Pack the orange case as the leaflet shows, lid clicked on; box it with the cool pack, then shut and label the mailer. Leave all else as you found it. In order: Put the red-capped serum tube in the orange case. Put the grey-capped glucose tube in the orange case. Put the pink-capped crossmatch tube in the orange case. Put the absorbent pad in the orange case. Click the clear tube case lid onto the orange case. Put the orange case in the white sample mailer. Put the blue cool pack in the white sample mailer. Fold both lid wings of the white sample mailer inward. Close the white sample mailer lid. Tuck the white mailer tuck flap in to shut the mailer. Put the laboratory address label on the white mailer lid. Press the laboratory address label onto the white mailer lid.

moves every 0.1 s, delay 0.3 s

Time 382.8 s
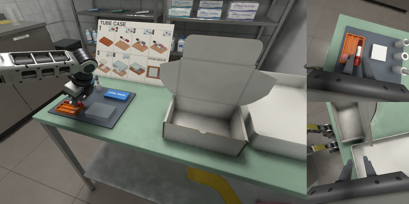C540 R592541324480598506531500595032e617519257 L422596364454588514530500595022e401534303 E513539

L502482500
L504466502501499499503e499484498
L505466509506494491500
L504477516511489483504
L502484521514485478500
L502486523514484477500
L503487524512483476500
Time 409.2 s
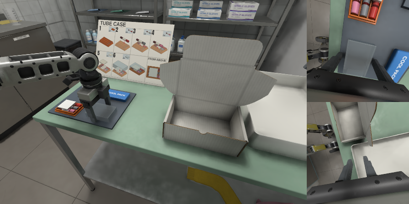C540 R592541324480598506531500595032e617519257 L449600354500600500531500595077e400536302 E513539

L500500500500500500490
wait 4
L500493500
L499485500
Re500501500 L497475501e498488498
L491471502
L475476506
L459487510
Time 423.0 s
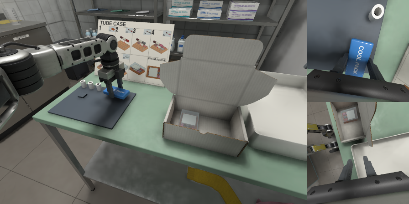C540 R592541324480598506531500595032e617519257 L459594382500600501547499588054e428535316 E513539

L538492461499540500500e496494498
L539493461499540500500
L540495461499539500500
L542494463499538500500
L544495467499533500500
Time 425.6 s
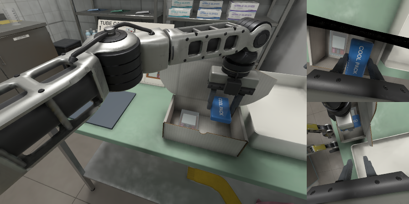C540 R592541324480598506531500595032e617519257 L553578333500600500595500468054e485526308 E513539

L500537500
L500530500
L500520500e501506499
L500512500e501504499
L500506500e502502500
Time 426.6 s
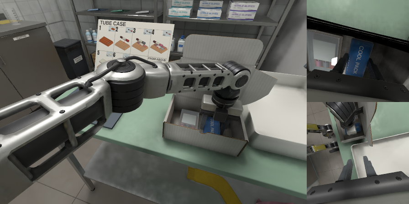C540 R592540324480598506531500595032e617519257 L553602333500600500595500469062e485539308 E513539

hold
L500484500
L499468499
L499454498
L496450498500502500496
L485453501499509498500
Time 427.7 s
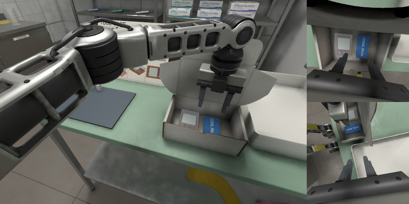C540 R592540324480598506531500595032e617519257 L544575333505600499588496452057e475526313 E513539

L451479509502533491500
L454478512503532491494
L459476519504532490500
L464474526504531490497
L473472535506531490500e489494497
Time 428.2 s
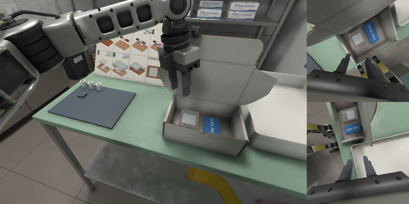C540 R592540324480598506531500595032e617519257 L518562338520598495545486412038e444524318 E513539

R500501503 L482473540507531489497e503491499
R497503520 L492477543508528490500
R492506538 L500486542507524491500
R487518541 L511502530505515494500
R485528533 L519515514
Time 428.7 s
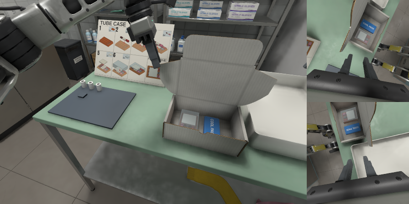C540 R592541325480598507531500595032e617519257 L503548355535593489487493401032e433524317 E513539

R490522519 L516515504
hold
L501501500
hold
R500501500 L501501500
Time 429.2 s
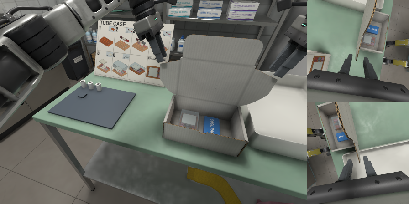C540 R586550341480598506531501595032e606520270 L509550365539591487470500405032e446523318 E513539

R498509501 L504509499
R496518501 L507518498
R496523502 L509522498
R496521502e503507498 L509521497
R497514501 L506514498
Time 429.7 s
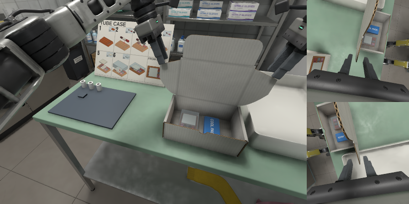C540 R585552341480598506531500595032e607521270 L510553365539591488470500405032e446524318 E513539

L502506499500501500500
hold
R500500500500500500468 L500499500500500500468
hold
hold
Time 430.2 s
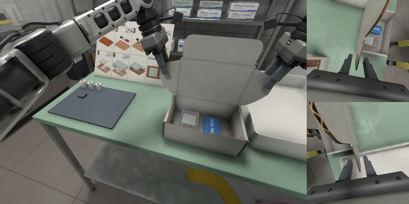C540 R584559342480598506531500595032e608525270 L513560364539591487469500405032e446529319 E513539

hold
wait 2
R499500498500504500500 L500500498500495500500
R499500496500510500500 L499500496500490500500
R497500494500516500500 L499500494500484500500e480501499
R496500493500521500500 L499500492500479500500e476498498
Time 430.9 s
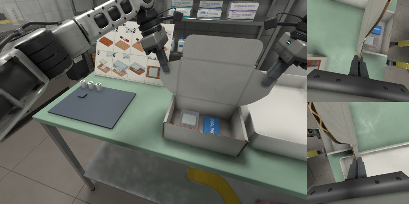C540 R584559342480598506531500595002e608525270 L513560364539591488469500405002e446529319 E513539

R495500492500525500500 L500500490500475500500
R494500492499528500500 L501500490499473500500
R493500493499529500500 L502500490499472500500
R492500494499528500500 L503500490499472500500
R491500494499528500500 L504500490499472500500
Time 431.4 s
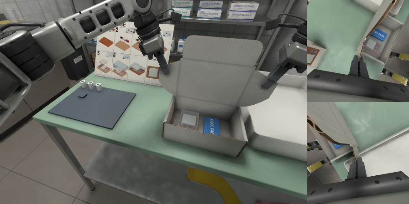C540 R583560338483598513559499581002e612525265 L513560361541591501501501400002e435530318 E513539

R491500495500528500500e501494497 L505500490500472500500
R490500494501528500500 L505501489501472500500
R489501494503528500500 L505502488503472499500e503492500
R488503493506528499500 L506503488505473497500e504491500
R488505492508526499500 L505505487507474496500
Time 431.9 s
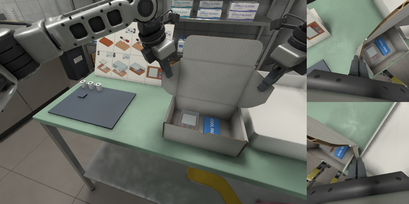C540 R578560335492598520592500540002e614524262 L514560356535591521551500414002e430528317 E513539

R488507491511525500500 L505507486509475494500
R488508491513523500500 L504509486511477493500
R489510490514520500500 L503510486512480492500
R491511490515517500500 L502511487512484492500
R493512490515512499500 L501512488513489492500
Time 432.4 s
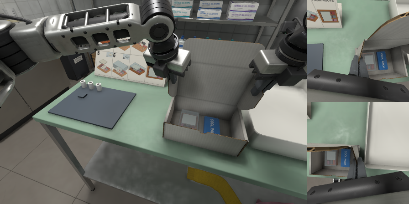C540 R572561331506594534600497492002e616523259 L517562349525585547586503449002e432525317 E513539

R495513490515507497500 L499513489514493493500
R496513490515503496500 L498513490514497494500
R497512491513501496500 L497513491513499495500e501510501
R498511493510500497500 L497511493510500496500e502507500
R499508495508500498500e501507498 L498509495508500497500
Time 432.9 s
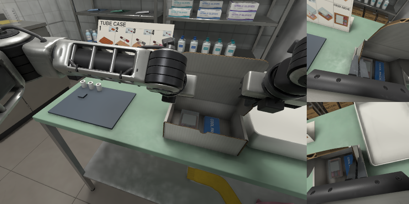C540 R567567326520579558594502466002e618527257 L517567342521565573596498473002e435529318 E513539

R499505497e501502499 L499506497
R500501499500501500500
R500501500
hold
L500502499499500500512
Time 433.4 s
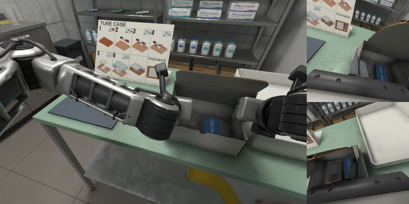C540 R566571323524565572594503466002e620531255 L516572339525548584596497473002e436533318 E513539

hold
R500501500499500500500
hold
R500501500 L499499500
L497494491
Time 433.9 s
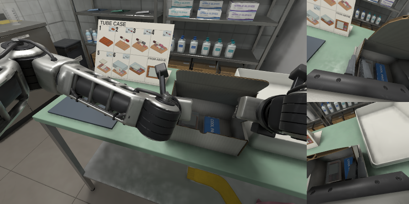C540 R566571323524565572594503465002e619531255 L516572339525548584596497473014e436533318 E513539

L494488482500500500504
L492484478500504501500
L490484481501508501500
L492488491501515501500
L495492501502522501500e450492485
L496495506504525501500e446494479
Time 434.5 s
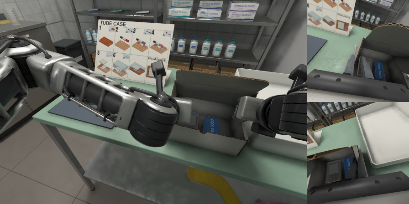C540 R566571323524565572594503466002e619531255 L514567332527548583596497471018e435532318 E513539

L496495507505525501503
L495495506506524500500
L495495506507524499500
L495495505507524499500
L496494505508524498500
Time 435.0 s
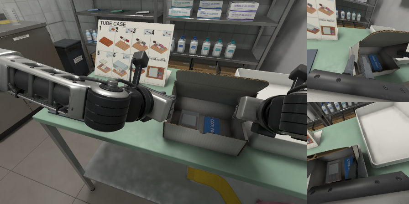C540 R566571323524565572594503466002e620531255 L511563332555545570578502438021e411529310 E513539

L496493505508524497500
L496492505509524496503
L496490504510523495500
L497488504511522494500
L498487503511522494500e505483502
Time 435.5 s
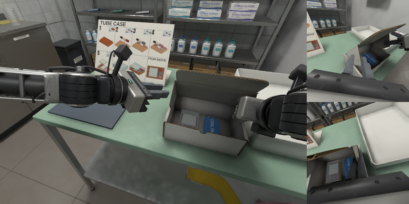C540 R566571323524565572594503466002e620531255 L508560335582535546545511411021e394529296 E513539

L499488502511522493503e507492506
L498489501511521492500
L499487502512520491503
L500486501512520490500
L502486500512520489500
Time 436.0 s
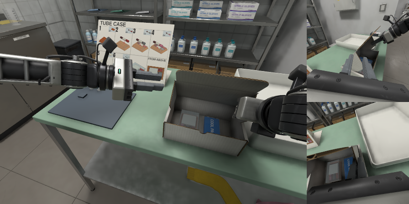C540 R566571323524565572594503466002e620531255 L507554337597519514508527404027e394520295 E513539

L506489497511519488500
L509492494511518487500
L509495493509515488500
L507497494507511491500
L504498497504505495500
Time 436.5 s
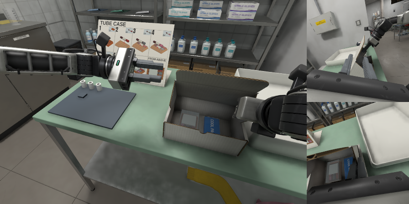C540 R566571323524565572594503466002e620531255 L507547337598501480482549415030e402524303 E513539

L501499499
hold
hold
L509501496501500500500e504497502
L518501492e509497505
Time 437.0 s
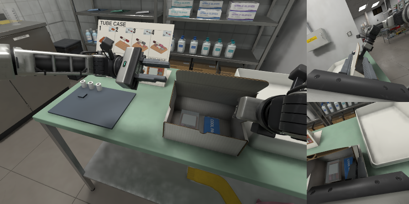C540 R566571323524565572594503466002e619531255 L510546335593492464476560424030e409528308 E513539

L523500490501501500500
L521499492
L513499496
hold
L500500500
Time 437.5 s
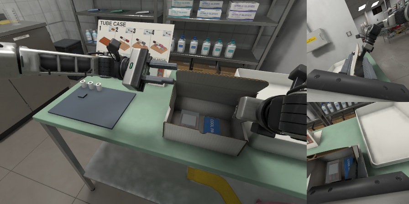C540 R566571323524565572594503466002e619531255 L516546332593492463475562425030e412527310 E513539

L500500500500499500470
hold
hold
hold
hold
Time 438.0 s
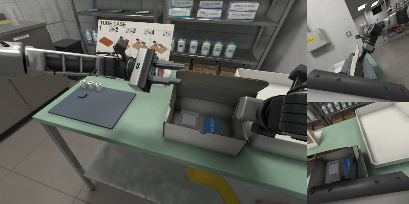C540 R566571323524565572594503466002e620531255 L520546331593492463476562425028e413527310 E513539

hold
R500501500500500500512
hold
hold
hold
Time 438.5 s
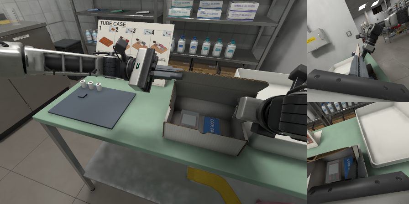C540 R566571323524565572594503466004e619531255 L520545331593492464476562425002e413527310 E513539

R498494495
R495485485
R498480478496497498505
R506482477489491493500
R515488481482483488500
R523495486477475484500
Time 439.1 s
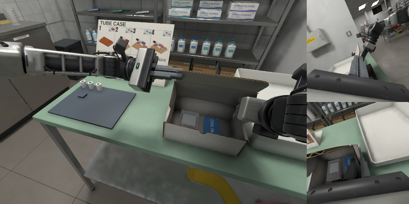C540 R565569320524565572594503466014e620530255 L520545331593492464476562425002e413527310 E513539

R528500490474470484503 L499502498503500499500
R529501491473467486500 L499504496510501496500
R528498493474465488508 L498508493519501494500
R526494497475464490500 L497512491528500491500
R518489503476462493527e496490509 L497515490534500489500e495511497
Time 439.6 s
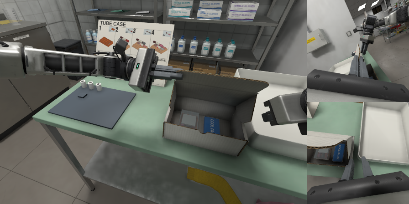C540 R574564310518582554597476504022e625524242 L519546330593492464476563426002e413527310 E513539

R506484510477461496500e489485524 L497517492537500488500e495511499
R495481515479461498524 L497518494538500487500e495512499
R487482516480461501500 L498519495539500487500
R476485517485470502506 L499519497539500488500
R462490519493486501500 L500519500538500488500
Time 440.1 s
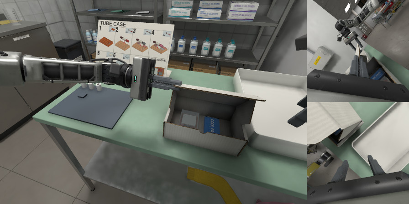C540 R585559310506598521566481573057e624520243 L518552326592497460489594467002e410532309 E513539

R452494520499496500507 L500518502538500488500
R449497520 L501518504538500488500e500511499
R449502519500501500506 L501516505535500488500
R451509517e468496528 L502512505529500490500
R462519513 L501508505522500493500
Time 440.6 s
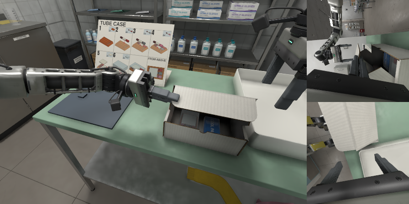C540 R569552320500600500530500595095e611515264 L518562325592504460511593536002e409540308 E513539

R478529508501500500500 L501505504515500495500
R491534504 L501503502509500497500
R497533501
R499524499
R500511500
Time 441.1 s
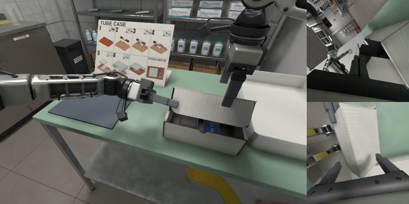C540 R547559328500600500531500595101e597515277 L518568327593508463524563574002e410545308 E513539

hold
hold
hold
R501500500500500500489 L501500500501500499510
hold
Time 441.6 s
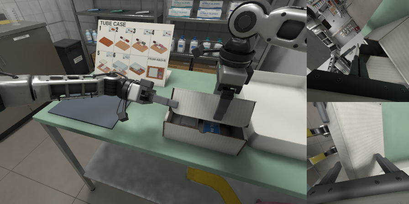C540 R546569328500600500531500595101e598520277 L518568327593509464524561576002e410545308 E513539

hold
L500500500500500500500
R500501501500500500492 L495500502
L487499505
R499502501500500500497 L478498509499500501500
